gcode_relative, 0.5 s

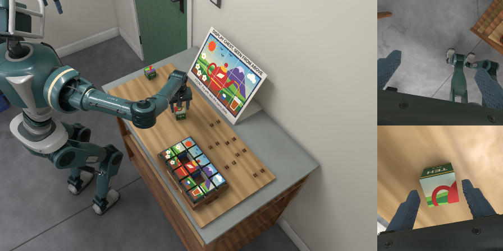R 405 -470 874, 0 0 -100, -76 64 0, 63. L 414 358 1104, 0 0 -100, 0 -100 0, 110. Base. Camera -322 -1051 2011, 48 35 -81, 59 -81 0

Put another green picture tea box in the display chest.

T1 G91 G1 X-0.1 Y0.1 Z1.3 A0.0 B0.0 C0.0 S42.9
